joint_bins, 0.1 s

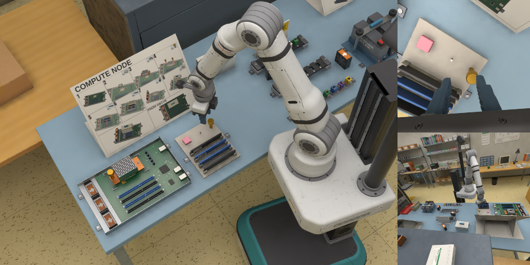R joints 50 26 129 0 25 -12, 315 -309 98, 0 0 -100, -63 -78 0, 36. Torso joints 585. Base. Camera 578 657 1558, -13 -52 -84, -94 33 -6

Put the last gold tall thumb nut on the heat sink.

129 130 130 126 123 123 83 128 128 128 128
